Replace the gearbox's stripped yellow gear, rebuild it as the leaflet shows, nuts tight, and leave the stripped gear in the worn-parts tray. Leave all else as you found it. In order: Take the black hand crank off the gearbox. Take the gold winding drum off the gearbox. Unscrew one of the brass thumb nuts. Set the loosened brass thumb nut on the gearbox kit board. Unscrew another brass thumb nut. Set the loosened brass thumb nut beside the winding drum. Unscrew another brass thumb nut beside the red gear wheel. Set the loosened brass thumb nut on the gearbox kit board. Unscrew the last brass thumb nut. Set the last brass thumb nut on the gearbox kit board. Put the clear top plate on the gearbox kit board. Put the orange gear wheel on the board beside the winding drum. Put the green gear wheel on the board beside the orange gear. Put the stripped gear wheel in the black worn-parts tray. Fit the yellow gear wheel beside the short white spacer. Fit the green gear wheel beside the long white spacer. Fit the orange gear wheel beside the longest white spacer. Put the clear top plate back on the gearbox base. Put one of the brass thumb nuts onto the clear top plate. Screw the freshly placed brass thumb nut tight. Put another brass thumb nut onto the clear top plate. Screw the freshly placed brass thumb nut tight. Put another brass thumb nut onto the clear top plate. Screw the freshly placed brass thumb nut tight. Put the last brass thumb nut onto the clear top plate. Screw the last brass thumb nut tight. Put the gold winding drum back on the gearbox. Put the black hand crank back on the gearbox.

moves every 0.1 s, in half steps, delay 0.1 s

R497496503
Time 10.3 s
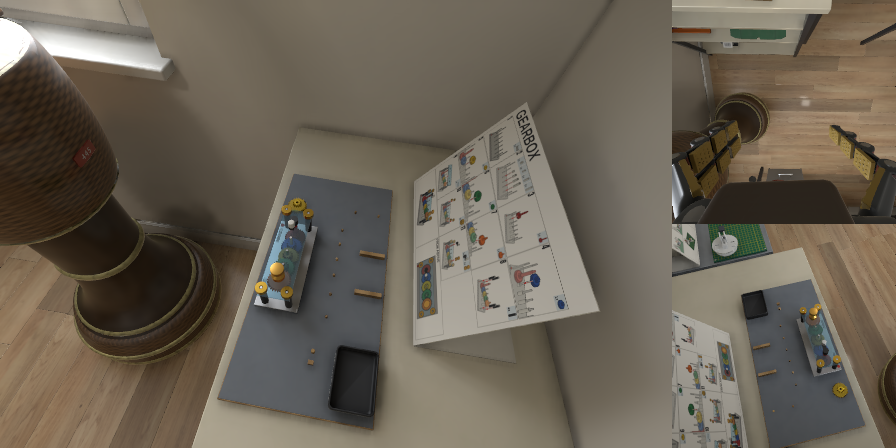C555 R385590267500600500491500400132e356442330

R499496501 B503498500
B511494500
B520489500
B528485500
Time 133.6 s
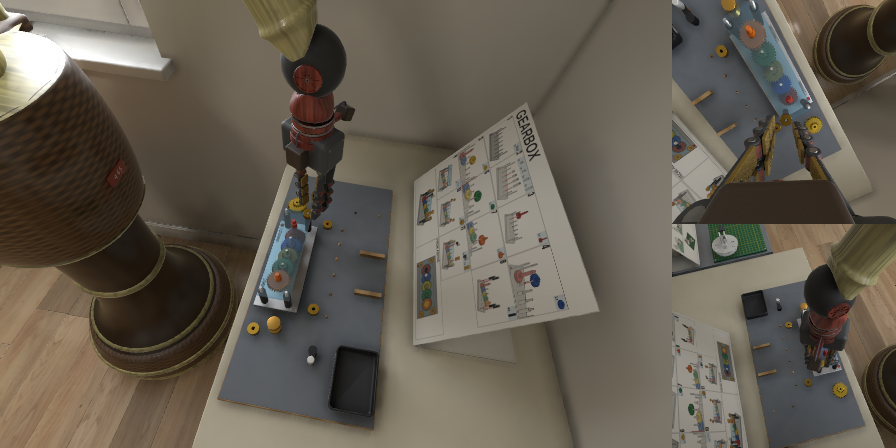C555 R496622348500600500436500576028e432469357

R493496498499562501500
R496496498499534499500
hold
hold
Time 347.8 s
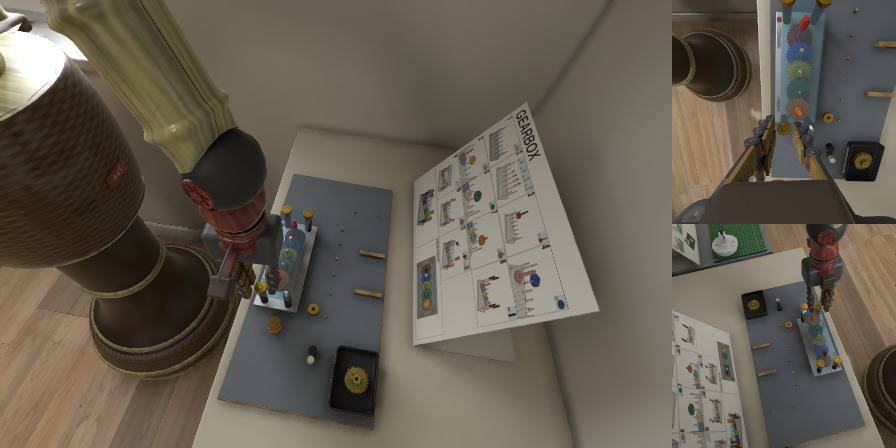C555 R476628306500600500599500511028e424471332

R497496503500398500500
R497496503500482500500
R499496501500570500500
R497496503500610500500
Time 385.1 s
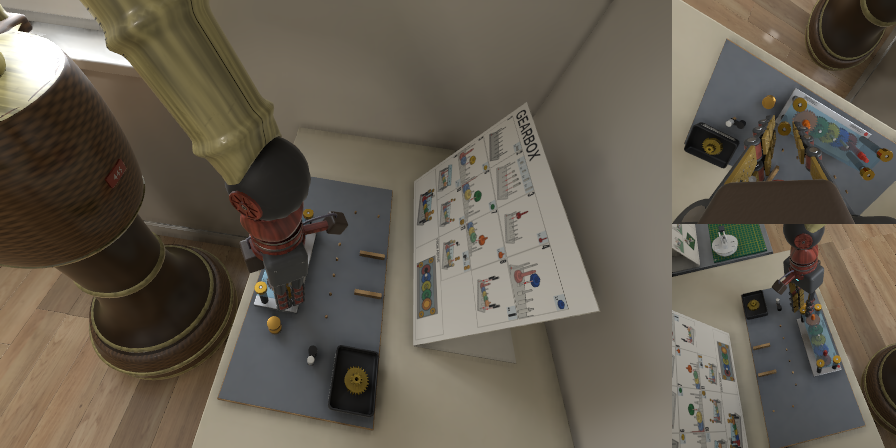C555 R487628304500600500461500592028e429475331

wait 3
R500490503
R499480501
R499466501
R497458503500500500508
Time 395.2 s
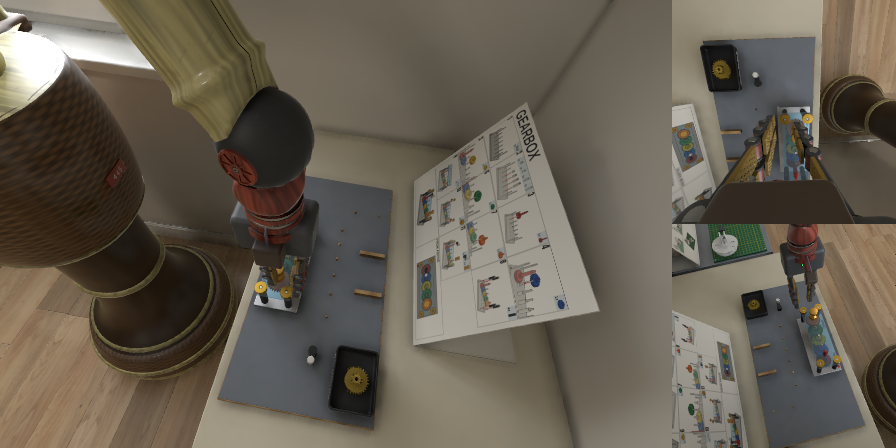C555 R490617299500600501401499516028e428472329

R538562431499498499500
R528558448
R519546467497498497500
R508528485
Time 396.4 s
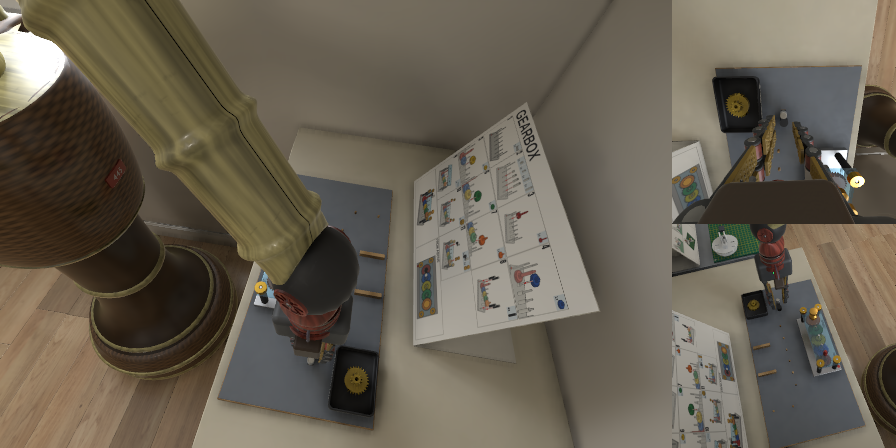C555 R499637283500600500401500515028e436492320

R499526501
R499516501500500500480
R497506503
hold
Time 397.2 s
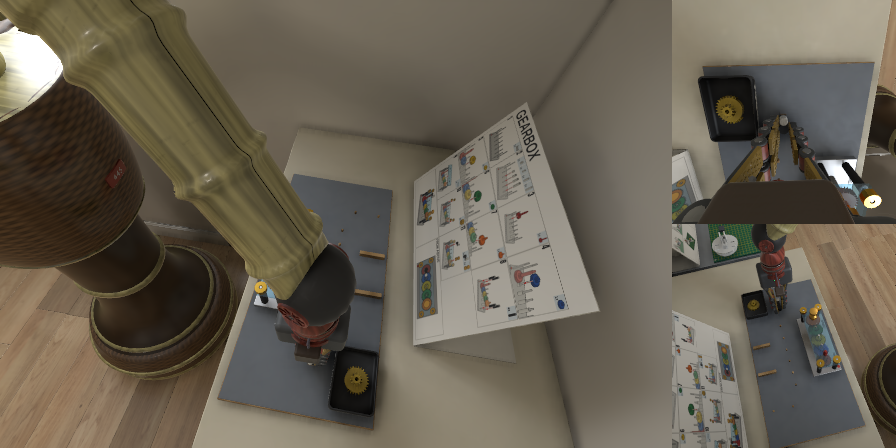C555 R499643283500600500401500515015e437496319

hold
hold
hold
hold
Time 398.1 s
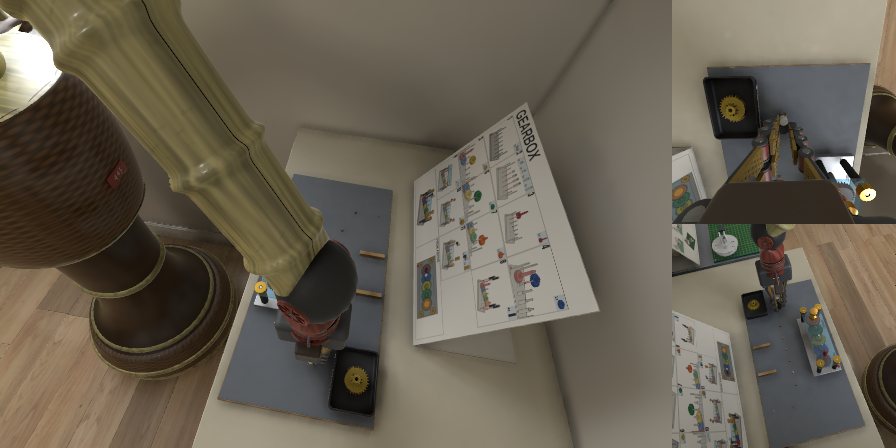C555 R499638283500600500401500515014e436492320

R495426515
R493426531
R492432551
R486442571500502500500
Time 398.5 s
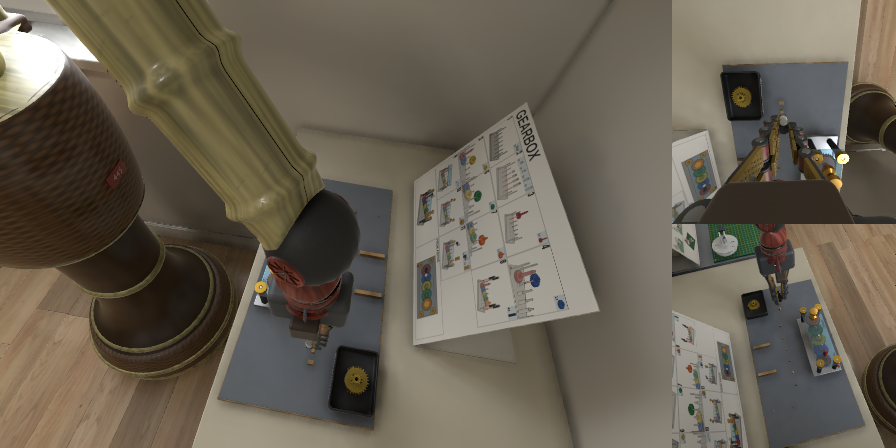C555 R498623289500600500401500515014e432479325

R481460592
R477478609
R473492623
R475496625
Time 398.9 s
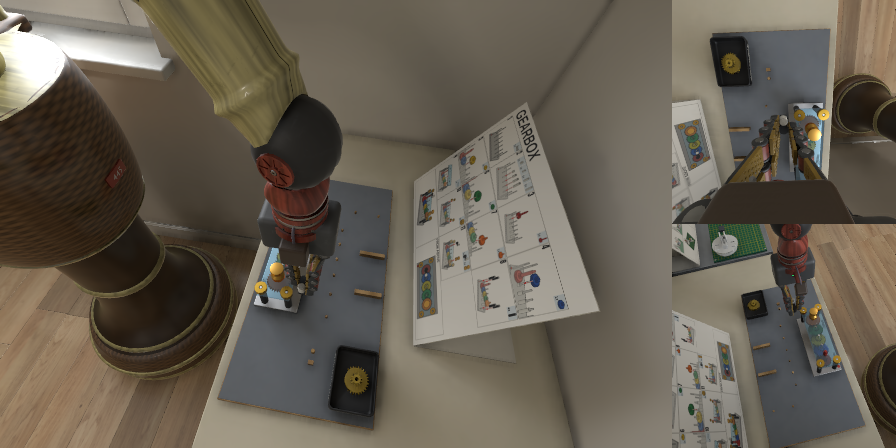C555 R493618312501600499401501516014e428469338

R475498619501502501500
R479498608
R481502587
R485506564
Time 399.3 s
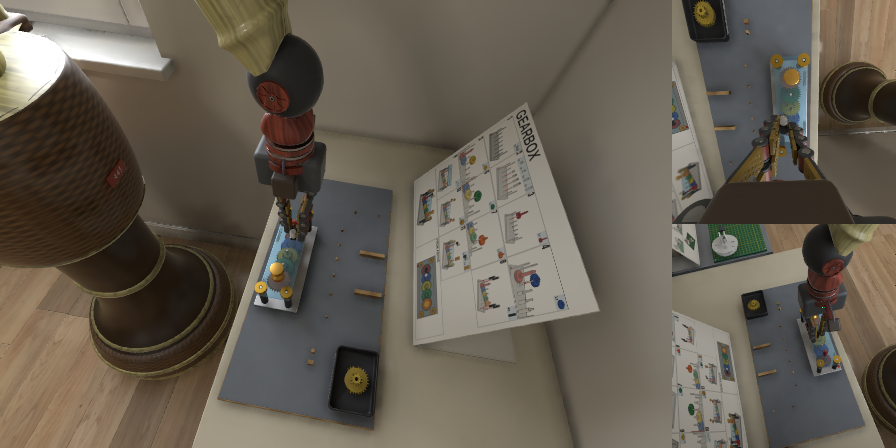C555 R489618335500600499401500517014e427465350

R491508541
R493510522
R497508508
R497504500
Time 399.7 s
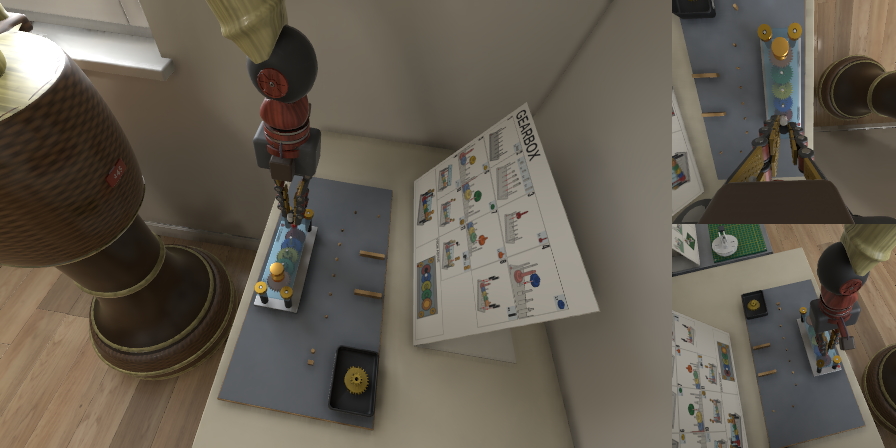C555 R487621341500600500401500517014e428466353

hold
hold
hold
hold
hold
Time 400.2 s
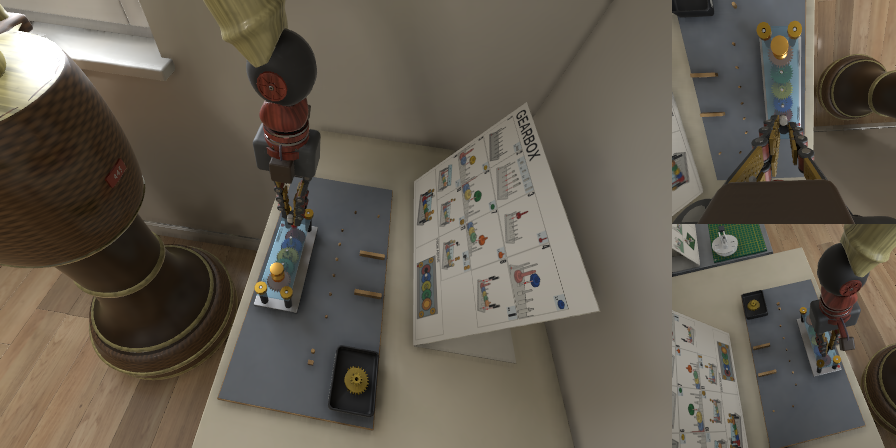C555 R488621341500600500401500517014e428466353

R499498499
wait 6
R497498500
R497504500
R497508500
R499508499
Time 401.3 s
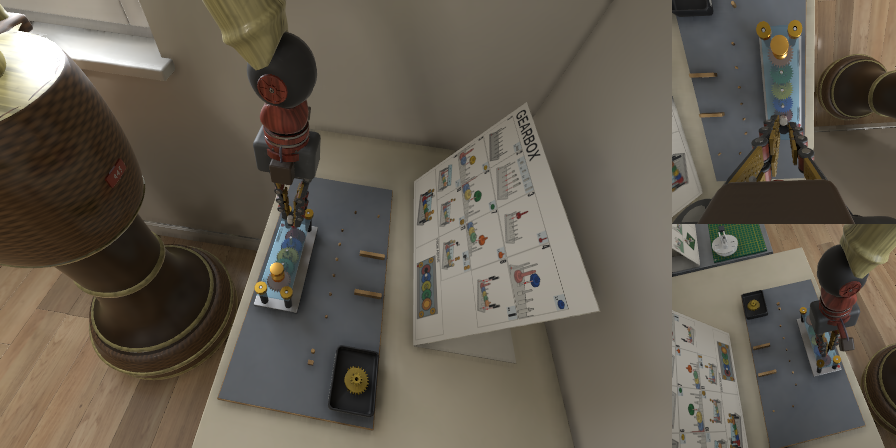C555 R487622341500600500401500517014e429467353

R499506499
R497506500
R497508500
R497508500
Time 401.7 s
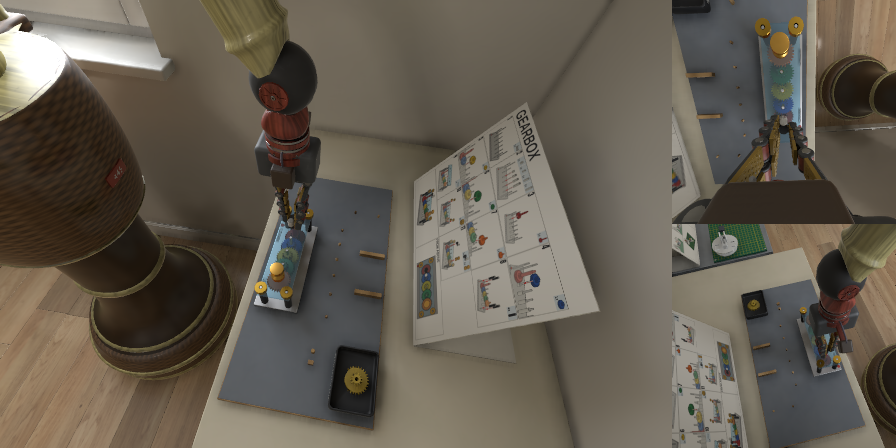C555 R488625341500600500401500517014e430468353

R497506500
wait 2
R497498500
R497496500500500500515
R497494500500500500514
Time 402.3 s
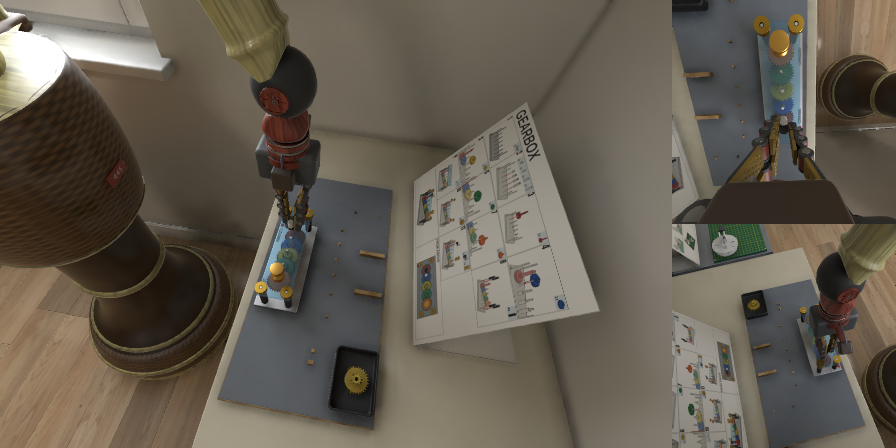C555 R487625341500600500401500517014e430469353

hold
hold
hold
hold
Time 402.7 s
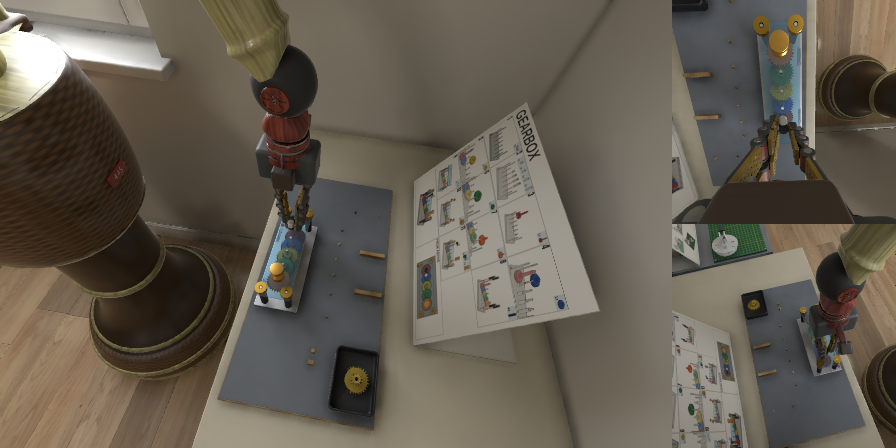C555 R487625341500600500401500517024e430468353

hold
hold
R500486500
R499472499
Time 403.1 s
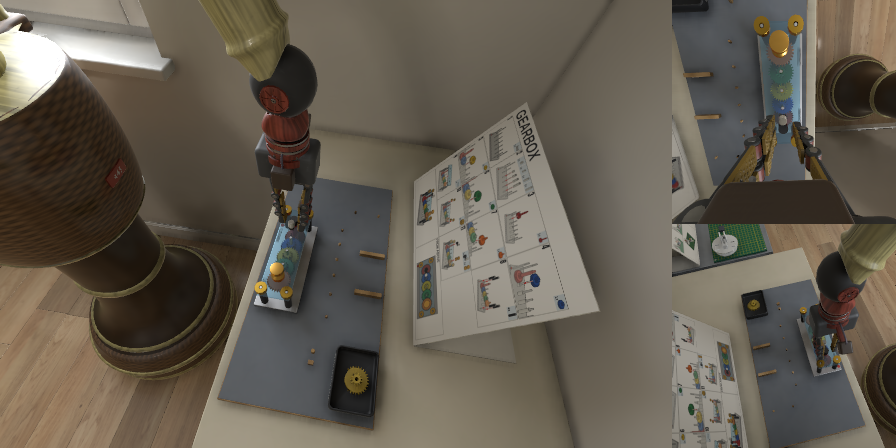C555 R488624341500600500401500517028e430468353

R497450500
R494434500500500500540
R483422502500500500540
R464422505500500500540
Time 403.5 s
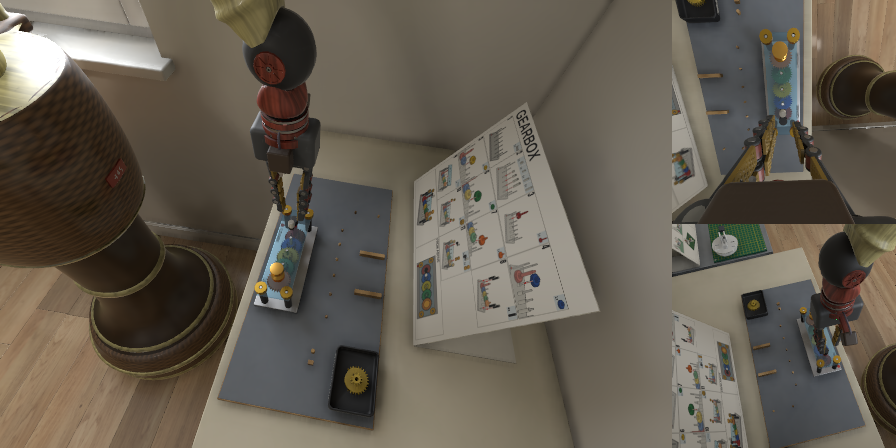C555 R486612341500600500401500517029e423459354

R441428510500500500540
R426436513501500501540
R436456512501500501538
R457476506
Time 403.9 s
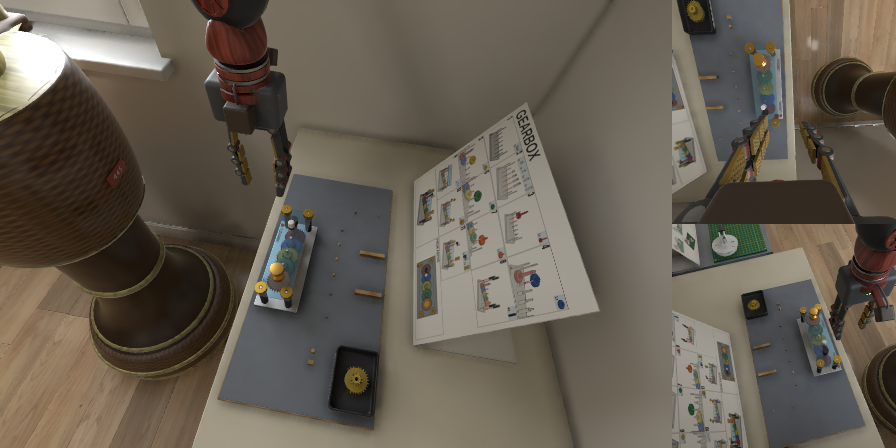C555 R473598344501600500401501517060e408447357

R479492503
hold
hold
hold
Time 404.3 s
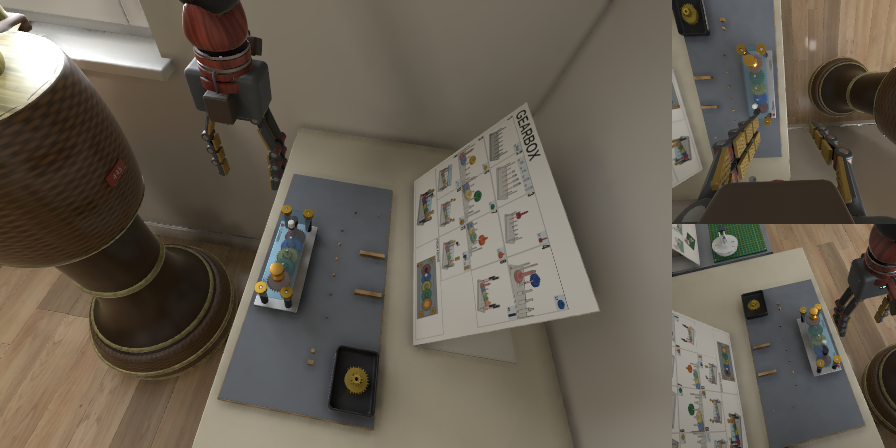C555 R471598344500600500401500517081e407446357

hold
hold
R496496498
hold
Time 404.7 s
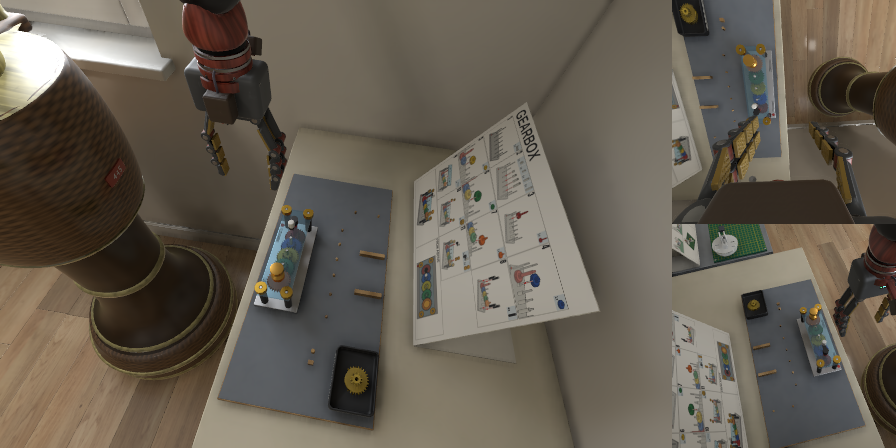C555 R470598344500600500401500517081e406446357

hold
hold
hold
hold
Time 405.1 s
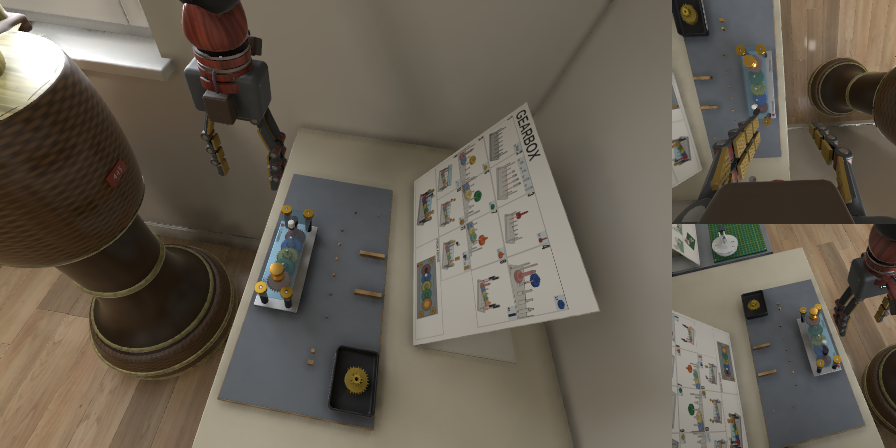C555 R470598344500600500401500517081e406446357

hold
hold
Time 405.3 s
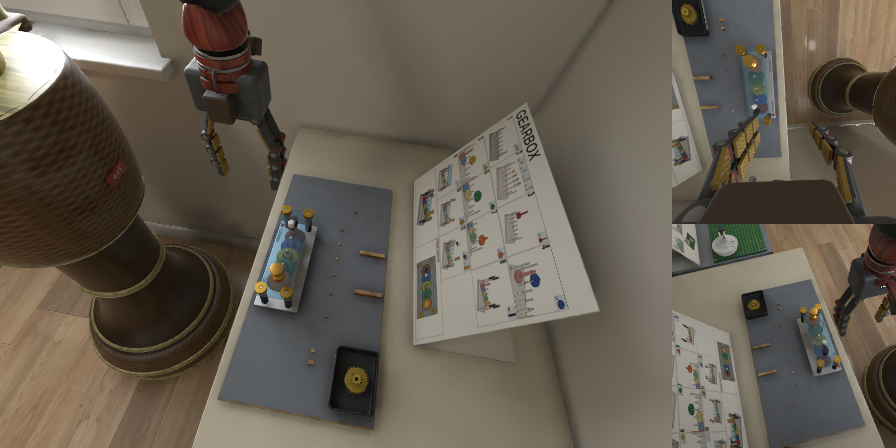C555 R470598344500600500401500517081e406446357

R497496500
done
